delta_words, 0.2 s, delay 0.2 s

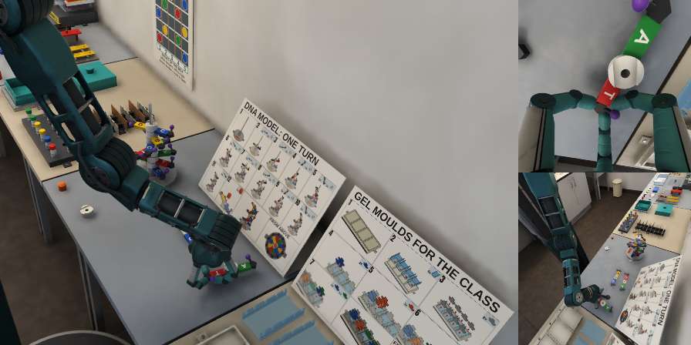R -39 993 844, -1 100 0, 36 0 -93, 19, tips 0 -22 136, 17 10 135, -10 6 136. Base. Camera 1016, 5 61 79, 100 -8 0

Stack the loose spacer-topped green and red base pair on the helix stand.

R left 14 up 33 away 22 tipaway 0 close 14t500505497i494497497m506496495 B500500500
